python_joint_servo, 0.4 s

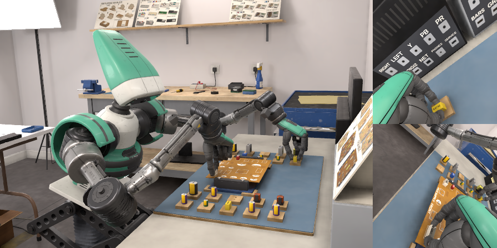R joints 85 40 -39 108 99 -94 -26, 491 -87 909, 1 1 -100, 2 100 1, 10, tips 16 29 124, 16 63 125, 7 45 63, -10 43 56, -22 42 51. L joints 96 38 -55 87 51 -85 38, 701 189 885, 3 0 -100, -100 -1 -3, 1, tips 15 -34 124, 16 -56 125, 6 -44 72, -10 -40 63, -21 -39 57. Torso joints 95. Base. Camera 834 -1153 1282, -37 91 -20, 93 37 -3
right.servo_j([1.480, 0.704, -0.685, 1.887, 1.726, -1.637, -0.459])
right.gripper.move(0.010)
right.move_thumb(0.016, 0.029, 0.124)
right.move_index(0.016, 0.063, 0.125)
right.move_middle(0.007, 0.045, 0.063)
right.move_ring(-0.010, 0.043, 0.056)
right.move_little(-0.022, 0.042, 0.051)
left.servo_j([1.671, 0.671, -0.960, 1.516, 0.894, -1.477, 0.663])
left.gripper.move(0.001)
left.move_thumb(0.015, -0.034, 0.124)
left.move_index(0.016, -0.056, 0.125)
left.move_middle(0.006, -0.044, 0.072)
left.move_ring(-0.010, -0.040, 0.063)
left.move_little(-0.021, -0.039, 0.057)
torso.move(0.095)
base.move(0.000, 0.000, 0.000)

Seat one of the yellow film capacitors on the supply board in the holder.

right.servo_j([1.480, 0.705, -0.684, 1.889, 1.728, -1.637, -0.457])
right.gripper.move(0.000)
right.move_thumb(0.017, 0.041, 0.121)
right.move_index(0.017, 0.053, 0.122)
right.move_middle(0.007, 0.044, 0.064)
left.servo_j([1.674, 0.669, -0.960, 1.519, 0.894, -1.481, 0.665])
left.gripper.move(0.000)
left.move_thumb(0.016, -0.045, 0.121)
left.move_index(0.018, -0.046, 0.121)
left.move_middle(0.006, -0.044, 0.068)
left.move_ring(-0.010, -0.040, 0.060)
left.move_little(-0.020, -0.039, 0.054)
